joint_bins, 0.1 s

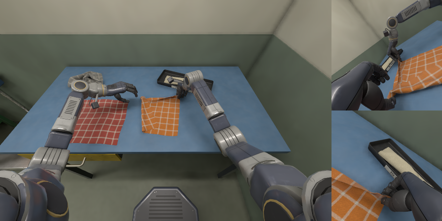R joints 4 51 -30 54 19 -67 23, 672 -81 885, -9 14 -99, 100 2 -9, 0, tips 15 42 125, 23 53 126, 4 49 126, -12 47 122, -27 49 109. L joints 46 51 -53 61 101 -72 -75, 595 193 951, 21 -45 -87, -36 79 -49, 44, tips 15 -17 124, 21 -76 125, 4 -76 125, -12 -77 122, -27 -79 109. Torso joints 607. Base. Head 0 52. Camera 110 1 1461, 61 0 -79, 0 -100 0

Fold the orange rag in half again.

128 128 128 128 128 128 128 0 128 128 128 128 128 128 128 128 128 128 128 128 128 128 128 133 128 121 142 120 126 139 123 128 128 128 128 127 128 128 128 128 128 128 128 128 128 128 128 128 128 128 128 128
